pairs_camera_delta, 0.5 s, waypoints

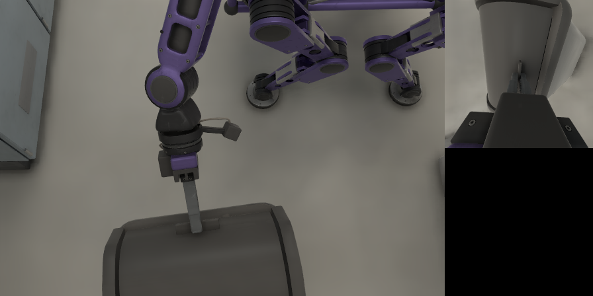R -45 127 794, 13 92 36, -7 -36 93, 6. Camera 1246, -2 -32 -95

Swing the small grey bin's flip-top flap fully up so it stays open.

position x=+0 y=-6 z=-9 rotation rx=+5.5 ry=-0.9 rz=+0.2 grip=-6
